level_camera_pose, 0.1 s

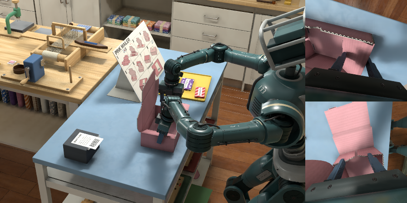R 112 1114 1635, 0 100 -1, 96 0 -29, 68. L 68 1137 1433, -17 96 21, -31 15 -94, 57. Base. Camera 1199, 1 56 83, 100 -3 0
R528779659500600499596500471068 L517784608483596521469515406057 B500500500

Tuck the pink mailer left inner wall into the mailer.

R528781659501600499596499472069 L517791608480597510471504404040
